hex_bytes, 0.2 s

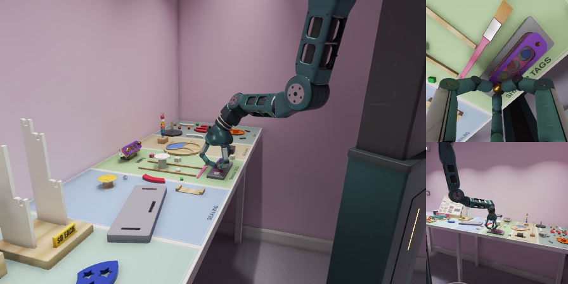R 30 398 972, 1 100 0, 99 -1 -13, 18, tips 0 -18 136, 15 9 136, -14 8 136. Base. Camera 428, 1 30 95, 100 -3 0

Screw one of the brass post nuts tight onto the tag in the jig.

80680080180280B2E8E09800800800800800800800800800800800800
